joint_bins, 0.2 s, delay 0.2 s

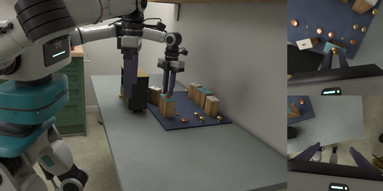R joints 117 28 -93 95 -65 97 -111, 429 -97 261, 0 0 -100, 0 -100 0, 128. L joints 103 35 -106 70 103 -86 -98, 570 255 125, 0 0 -100, 75 -66 0, 24. Torso joints 323. Base. Camera 516 -782 497, -6 93 -36, 99 9 6

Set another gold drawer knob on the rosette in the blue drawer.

128 128 128 128 128 128 128 255 126 129 132 128 125 126 54 23 128 128 128 128
